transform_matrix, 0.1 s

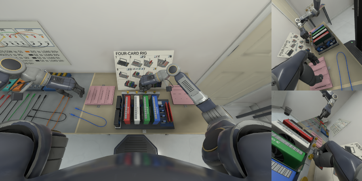R 444 -42 121, 0 25 -97, 0 97 25, 0, tips 35 65 101, 20 42 63, 5 40 64, -10 37 59, -22 37 55. L 352 334 207, 0 0 -100, -18 98 0, 39, tips 15 -20 124, 23 -73 125, 7 -74 125, -10 -40 66, -21 -39 59. Base. Head 0 57. Camera 104 2 645, 54 0 -84, 0 -100 0
right matrix: -1.000 -0.001 0.003 0.444 0.000 0.967 0.255 -0.042 -0.003 0.255 -0.967 0.121; gripper: 0.000; thumb: 0.035 0.065 0.101; index: 0.020 0.042 0.063; middle: 0.005 0.040 0.064; ring: -0.010 0.037 0.059; little: -0.022 0.037 0.055
left matrix: -0.985 -0.175 0.001 0.352 -0.175 0.985 -0.001 0.334 -0.001 -0.001 -1.000 0.207; gripper: 0.039; thumb: 0.015 -0.020 0.124; index: 0.023 -0.073 0.125; middle: 0.007 -0.074 0.125; ring: -0.010 -0.040 0.066; little: -0.021 -0.039 0.059
base: 0.000 0.000 0.000
head: -0.001 0.999

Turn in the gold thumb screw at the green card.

right matrix: -1.000 -0.001 0.004 0.436 0.001 0.966 0.257 -0.052 -0.004 0.257 -0.966 0.121; thumb: 0.034 0.065 0.102
left matrix: -0.985 -0.175 0.003 0.351 -0.175 0.985 0.001 0.334 -0.003 0.000 -1.000 0.208; middle: 0.007 -0.073 0.125; little: -0.021 -0.039 0.060
head: -0.003 0.998
